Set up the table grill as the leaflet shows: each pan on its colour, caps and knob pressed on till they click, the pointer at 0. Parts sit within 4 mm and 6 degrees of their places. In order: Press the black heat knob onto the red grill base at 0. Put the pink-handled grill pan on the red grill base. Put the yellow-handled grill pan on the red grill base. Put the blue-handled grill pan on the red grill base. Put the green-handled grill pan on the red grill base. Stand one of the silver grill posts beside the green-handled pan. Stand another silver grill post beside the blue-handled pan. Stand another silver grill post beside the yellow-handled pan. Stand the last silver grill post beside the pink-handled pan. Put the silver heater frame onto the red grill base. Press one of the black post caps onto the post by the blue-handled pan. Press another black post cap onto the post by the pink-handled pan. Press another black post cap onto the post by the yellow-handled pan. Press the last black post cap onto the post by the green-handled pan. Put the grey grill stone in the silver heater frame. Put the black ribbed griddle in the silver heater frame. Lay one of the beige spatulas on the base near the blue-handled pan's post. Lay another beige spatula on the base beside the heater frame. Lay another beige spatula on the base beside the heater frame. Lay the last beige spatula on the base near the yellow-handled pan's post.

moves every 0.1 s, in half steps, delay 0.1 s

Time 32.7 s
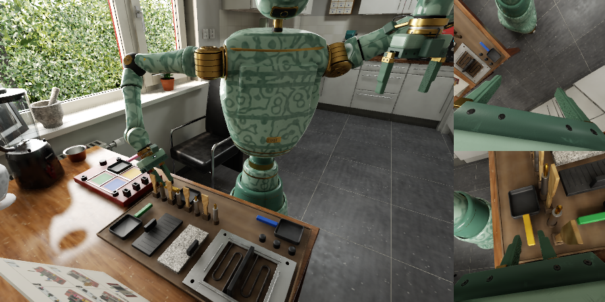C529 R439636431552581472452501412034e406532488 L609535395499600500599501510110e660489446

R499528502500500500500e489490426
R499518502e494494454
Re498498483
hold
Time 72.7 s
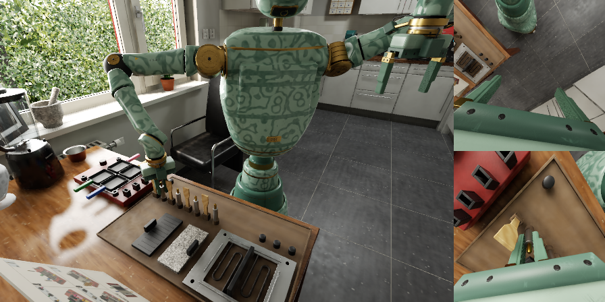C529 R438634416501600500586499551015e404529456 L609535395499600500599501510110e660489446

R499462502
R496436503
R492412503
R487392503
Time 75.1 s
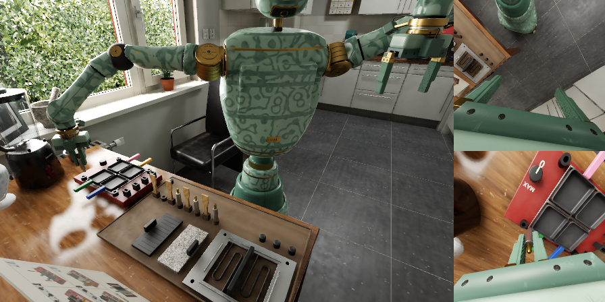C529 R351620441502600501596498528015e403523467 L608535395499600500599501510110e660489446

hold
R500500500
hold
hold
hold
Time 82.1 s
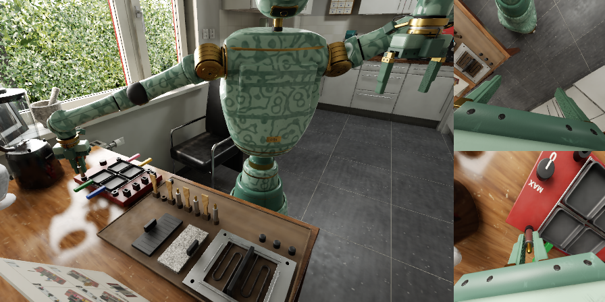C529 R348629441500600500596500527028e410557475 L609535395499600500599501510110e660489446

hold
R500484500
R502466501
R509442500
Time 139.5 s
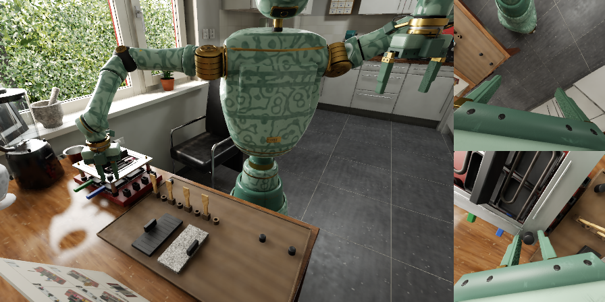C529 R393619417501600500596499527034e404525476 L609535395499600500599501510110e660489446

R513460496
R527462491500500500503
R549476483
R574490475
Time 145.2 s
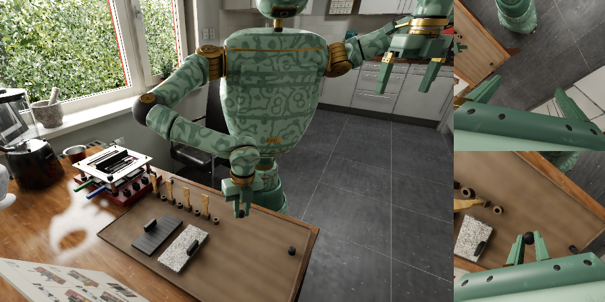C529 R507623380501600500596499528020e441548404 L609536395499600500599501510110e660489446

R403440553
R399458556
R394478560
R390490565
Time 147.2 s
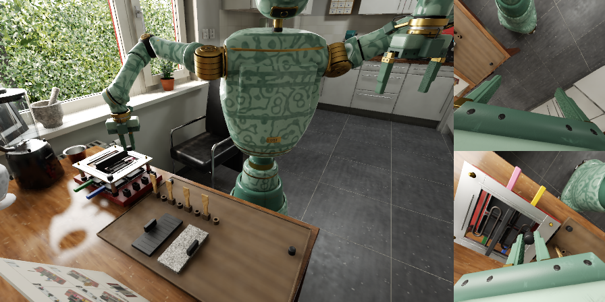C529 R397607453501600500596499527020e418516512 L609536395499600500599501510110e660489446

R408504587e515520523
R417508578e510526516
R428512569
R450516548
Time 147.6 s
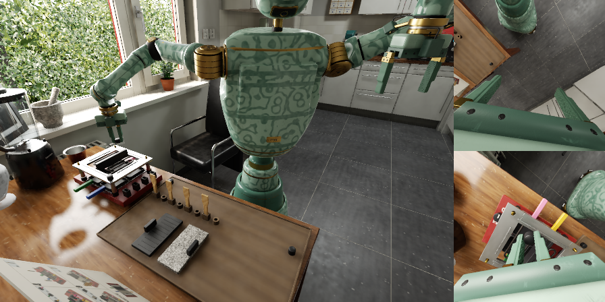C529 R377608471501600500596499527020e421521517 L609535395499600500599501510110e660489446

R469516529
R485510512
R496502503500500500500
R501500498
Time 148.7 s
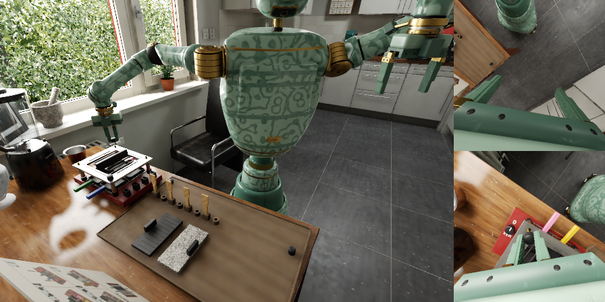C529 R370612478501600500596499527020e421525517 L609535395499600500599501510110e660489446

R498512499
R500512500
R500510500
R500510500
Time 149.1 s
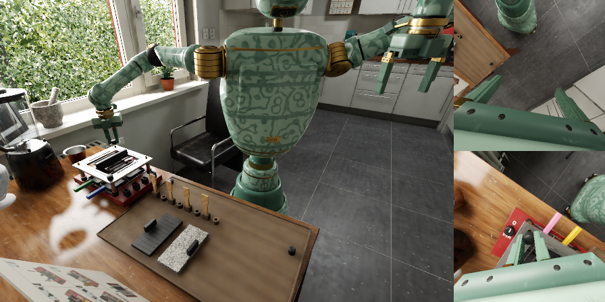C529 R370614478501600500596499527020e420526517 L609535395499600500599501510110e660489446

R500510500
R500510500
R500510500
R499512502
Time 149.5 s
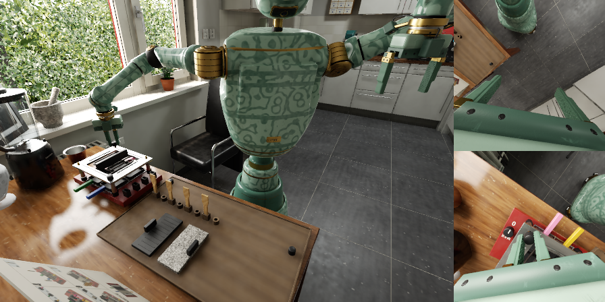C529 R370617478501600500596499527020e420527516 L609535395499600500599501510110e660489446

R500512500
R500512500502500501500
R500510500
R500514500
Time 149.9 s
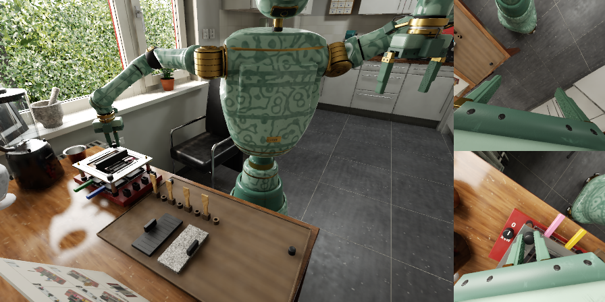C529 R369619478500600501596500527020e420529515 L609535395499600500599501510110e660489446

R500518500
R497500501500500500500
R500498500
R500498500
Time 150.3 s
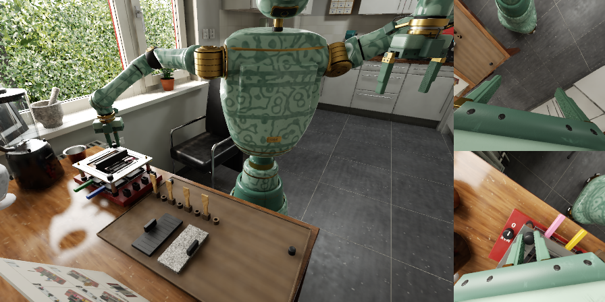C529 R369619478500600501596500527020e420529515 L609536395499600500599501510110e660489446

hold
hold
hold
R500498500500500500514
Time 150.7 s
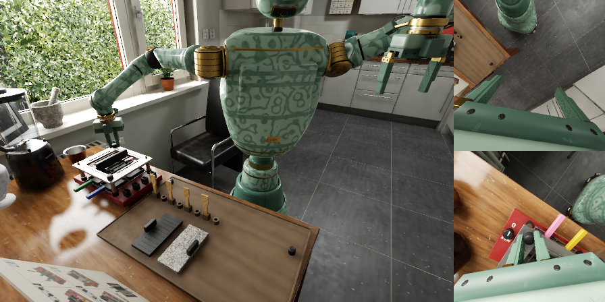C529 R369619478500600501596500527020e420529515 L609535395499600500599501510110e660489446

hold
hold
hold
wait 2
R503484499
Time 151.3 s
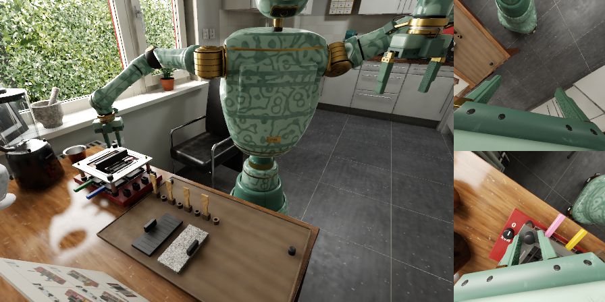C529 R369619478500600501596500527034e420528515 L609535395499600500599501510110e660489446

R505468496
R515460488500498500500
R529464474498496499503
R551476454498494499500
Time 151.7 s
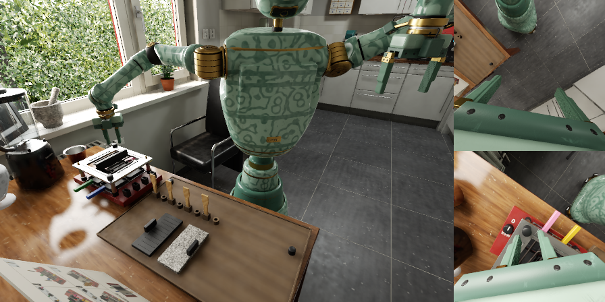C529 R372613476500600501596500528035e420524516 L609535395499600500599501510110e660489446

R569490437501490498500e497480494
R586498421501488498500e491486486
R596500415500486500500e486488479
R601502413498486499500e478490468
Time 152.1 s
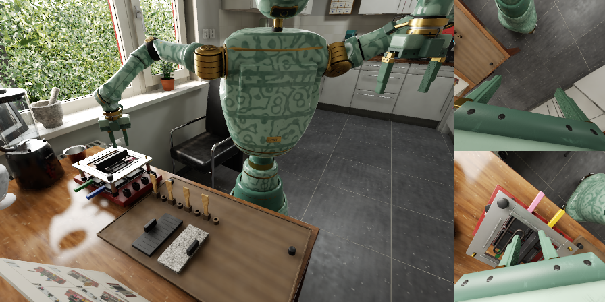C529 R387611462500600501594500535037e420520515 L609536395500600500599500510110e660489446

R603504414498486499500e471494456
R602504416499486497500e466502444
R603504414501486498500e462512435
R605504415500486500500
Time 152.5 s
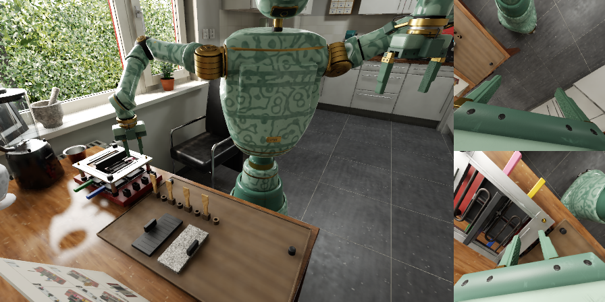C529 R409611444500600501589500545037e414518507 L609535395500600500599501510110e660489446

R605504419498486499500
R607504420499486497500e465524398
R608504421499486497500e471530382
R608504421498486499500e481536371
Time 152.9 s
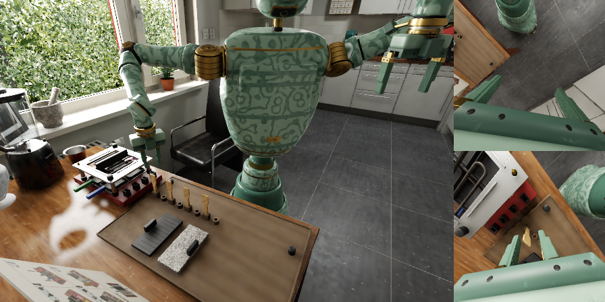C529 R432612426500600501584499554037e406522487 L609535395500600500599501510110e660489446

R609502424500486500500
R610502422500486500500
R611502425498486499500
R612504427498486499500
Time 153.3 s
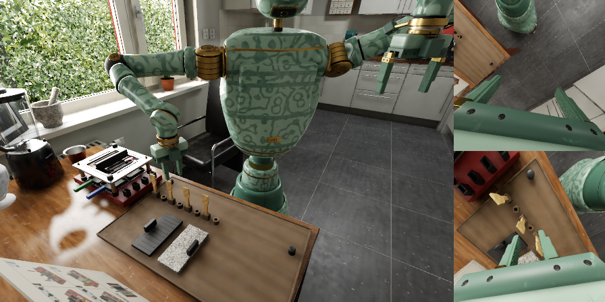C529 R455613410500600501578499562037e404529458 L609535395500600500599500510110e660489446

R613504430498486499500e551524362
R616504429499486497500
R614504428498484499500
R614514433498486499500
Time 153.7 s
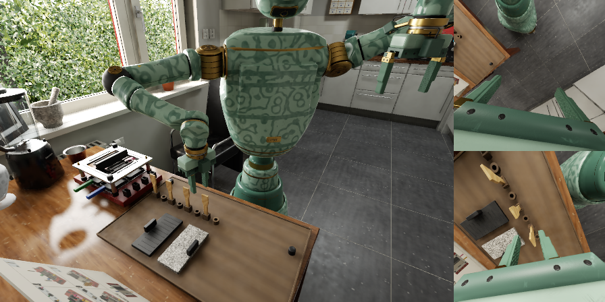C529 R479614395500600501571499570037e415535428 L609535395500600500599500510110e660489446

R613522435498486499500
R611530438501486498500
R611534438499486497500
R610536440498486499500
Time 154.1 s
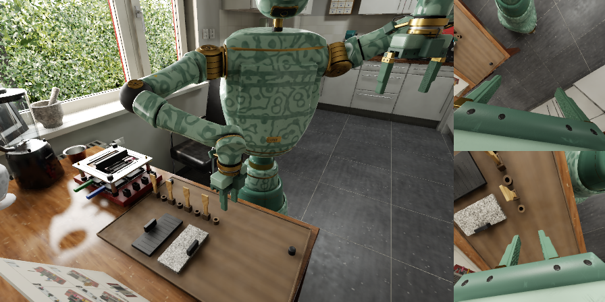C529 R503620381500600501564499577037e436541406 L609535395500600500599500510110e660489446

R613538439498486499500
R612536441498486499500
R610536444498486499500
R601534449498488499500
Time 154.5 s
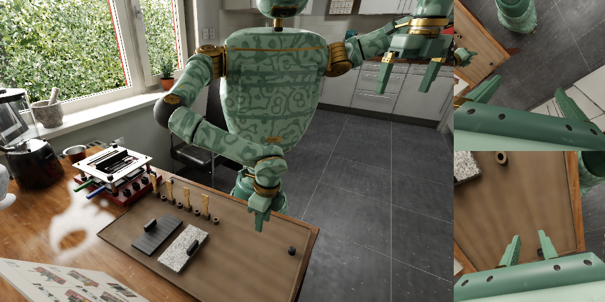C529 R527628369500600502555499583037e461548395 L609536395500600500599500510110e660489446

R588530456496490498500
R565522466496492498500
R541514478
R518506487498498499500
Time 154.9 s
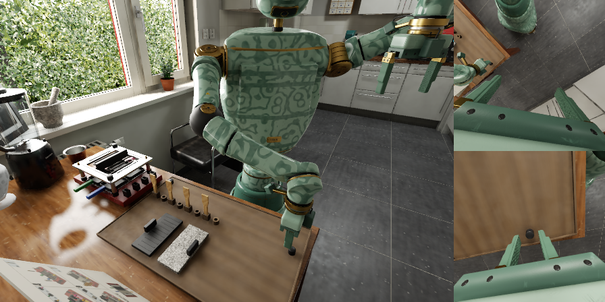C529 R545633360500600501550499587037e484554394 L609536395499600500599501510110e660489446

hold
hold
hold
hold
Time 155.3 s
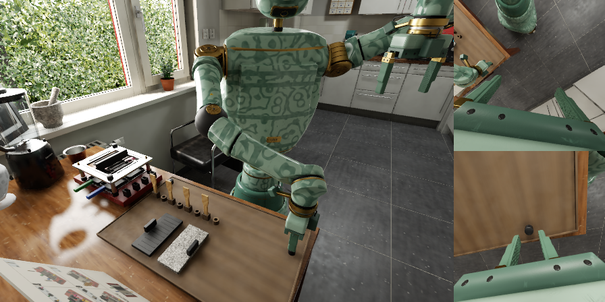C529 R546634359500600501549499587037e488555395 L609536395499600500599501510110e660489446

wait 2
R500508500
R500520500
R499532502
R499538502
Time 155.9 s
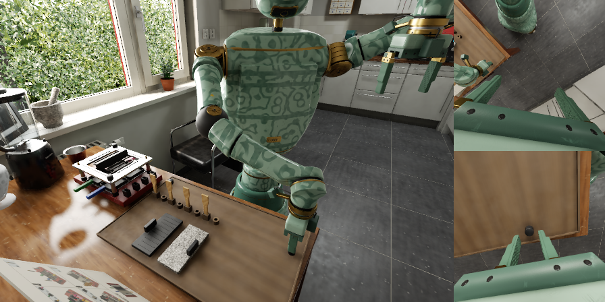C529 R546636359500600501549499587037e488556395 L609536395499600500599501510110e660489446

R500534500498500499500
R500524500
R500512500
hold
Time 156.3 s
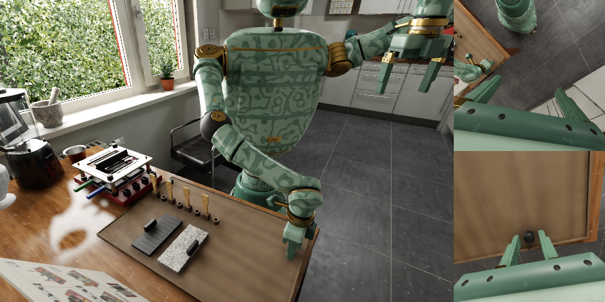C529 R546643359501600500549499587037e491560397 L609536395499600500599501510110e660489446

hold
R499498502500500500463
hold
hold
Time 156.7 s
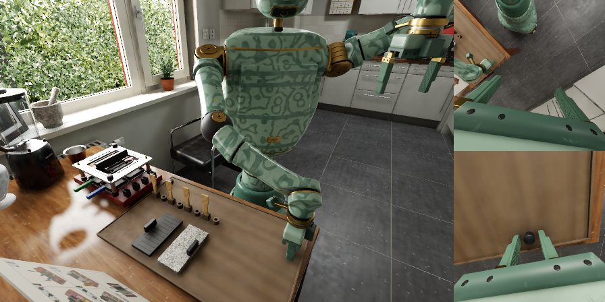C529 R546644359501600500549499587029e491560397 L609536395499600500599501510110e660489446

hold
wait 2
R497484501
R491470504
R474460511e452470484
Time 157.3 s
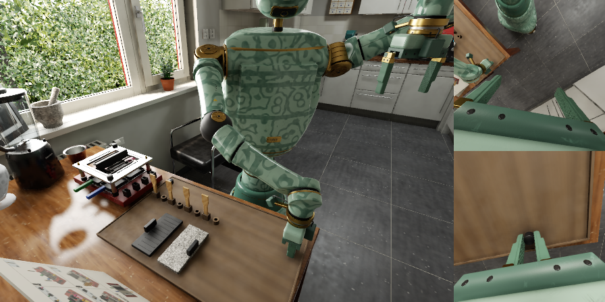C529 R546642359501600500549499587020e490560397 L609536395499600500599501510110e660489446

R455458522
R429456533
R407454544
R397454550
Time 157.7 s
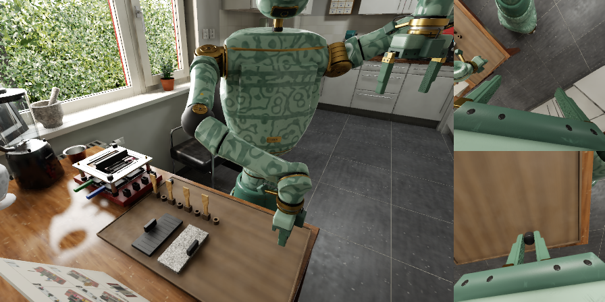C529 R537634363501600499549500587020e475553394 L609536395499600500599501510110e660489446

R395454554
R394452558
R394452560
R396452561
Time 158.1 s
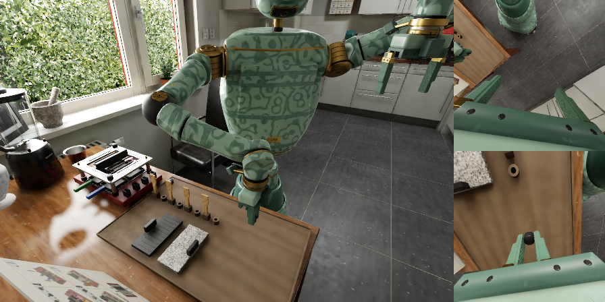C529 R515624374501600499549500587020e450546399 L609536395499600500599501510110e660489446

R396452561
R397458564
R396464566
R396478570
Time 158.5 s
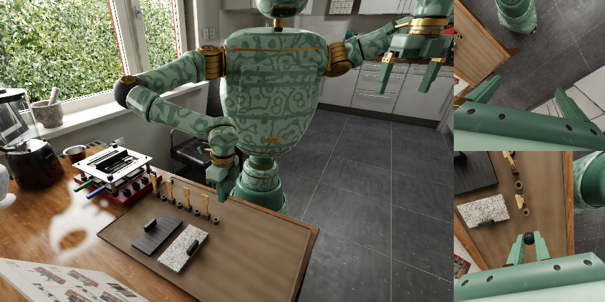C529 R493614387501600499549500587020e428538412 L609536395499600500599501510110e660489446

R394490574
R393496575
R394498578
R396498579
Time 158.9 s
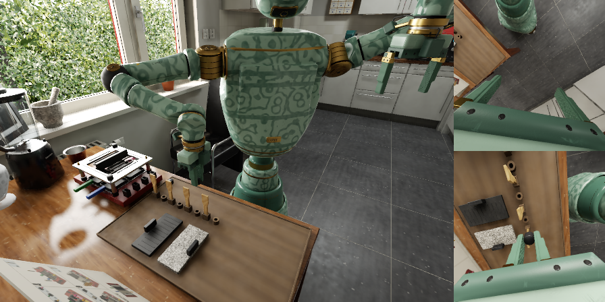C529 R471610402501600500549500587020e410534436 L609536395499600500599501510110e660489446

R399500583
R400500584e484468652
R402498584
R404498585
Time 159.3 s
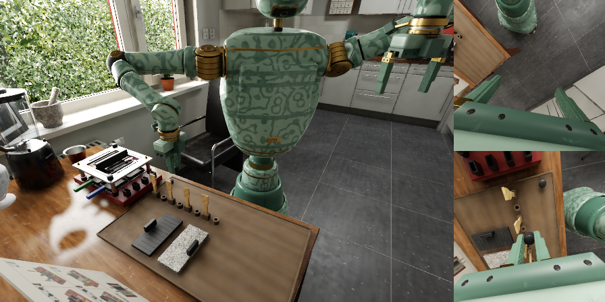C529 R450610419501600500549500587020e403527467 L609535395499600500599501510110e660489446

R404498590
R407498589e544470629
R409498588e550476616
R419500582e549482588
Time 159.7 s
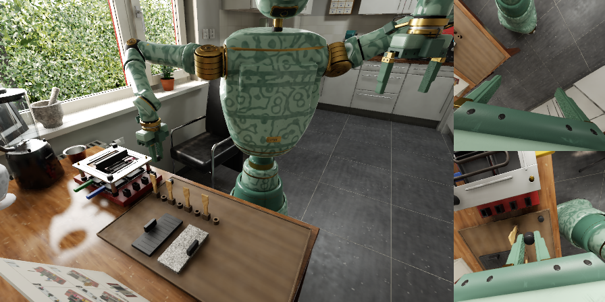C529 R430610437501600500549500587020e410519497 L609536395499600500599501510110e660489446

R432502571e542486567
R451508551
R472510533e512490515
R485508515e502490501
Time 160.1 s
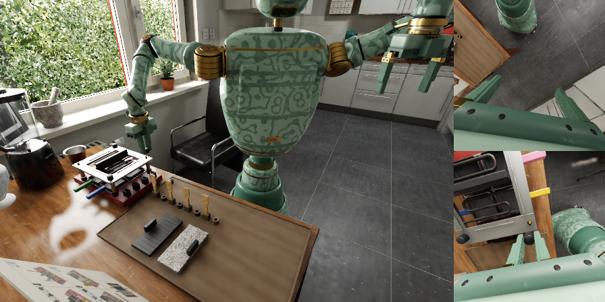C529 R415610452501600500549500587020e418517513 L609535395499600500599501510110e660489446

R495502506
hold
hold
hold
hold
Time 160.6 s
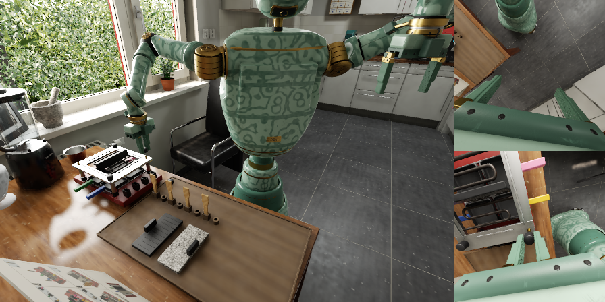C529 R413611454501600500549500587020e419515513 L609535395499600500599501510110e660489446

R500500500
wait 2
R500502500
R500506500
R500510500
R500512500
R500510500
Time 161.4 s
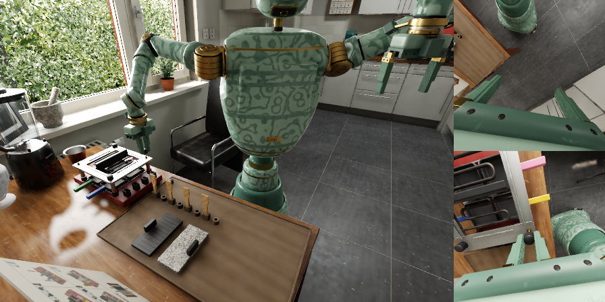C529 R413613454501600500549500587020e418516513 L609535395499600500599501510110e660489446

R500510500
R500510500
R500512500
R499512502
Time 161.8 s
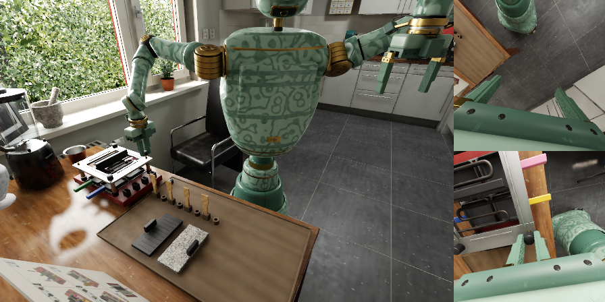C529 R413615454501600500549500587020e418517512 L609535395499600500599501510110e660489446

R499510502
R500510500
R500512500e498512499
R500512500e498512499
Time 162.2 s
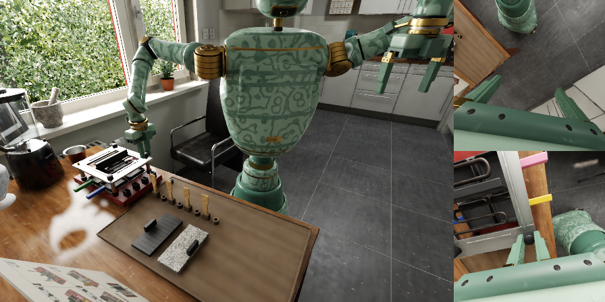C529 R413618454501600500549500587020e417518511 L609535395499600500599501510110e660489446

R500510500e497508496
R500512500e497510496
R500518500
R498500499
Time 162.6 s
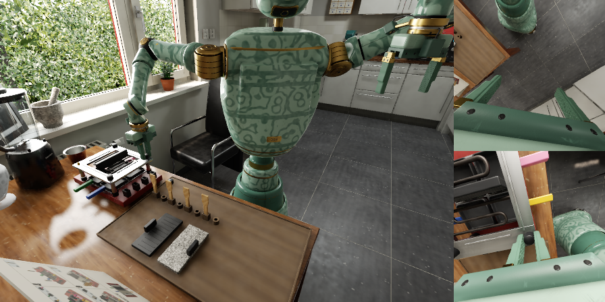C529 R413619454500600500549500587020e417520511 L609535396499600500599501510110e660489446

hold
R500496500
hold
hold
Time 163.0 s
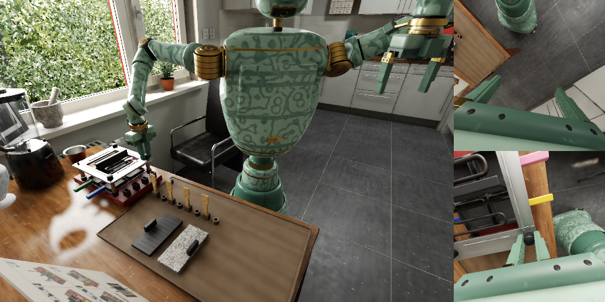C529 R413619454501600500549499587020e416520510 L608535395499600500599501510110e660489446

hold
R500500500
hold
hold
